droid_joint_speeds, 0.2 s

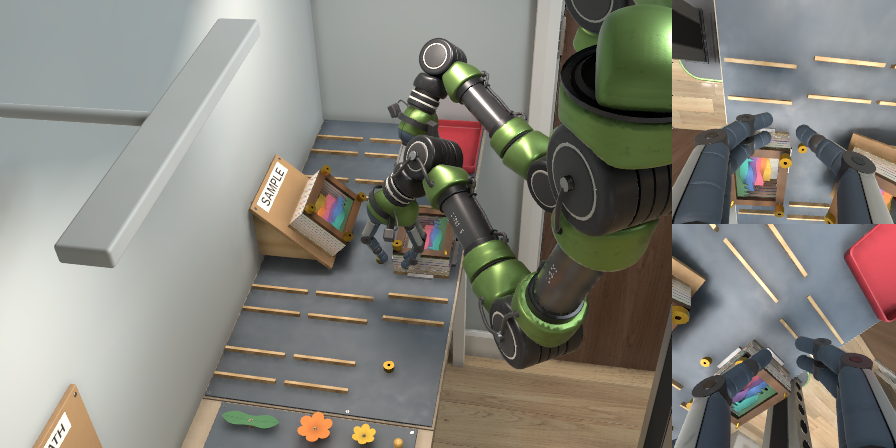R joints 43 3 108 44 -111 98, 409 -428 104, 0 1 -100, -56 -83 -1, 26, tips 0 -22 145, 12 21 147, -12 21 147. L joints -57 14 93 -33 -83 -125, 410 -173 98, 0 -1 -100, 100 1 0, 26, tips 0 22 145, 12 -21 147, -12 -21 147. Torso joints 673. Base. Camera 158 946 1128, 24 -74 -63, -97 -24 -8

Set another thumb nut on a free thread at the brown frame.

[-0.25, -0.10, 0.10, -0.01, 0.09, 0.13, 0.79, 0.000, 0.000, 0.000, 0.000, 0.000, 0.000, 0.000, 0.000, 0.000, 0.26, -0.56, 0.57, 0.10, 0.12, -0.21, 0.80, 0.000, 0.000, 0.000, 0.000, 0.000, 0.000, 0.000, 0.000, 0.000, 0.000, 0.000, 0.000, 0.00]
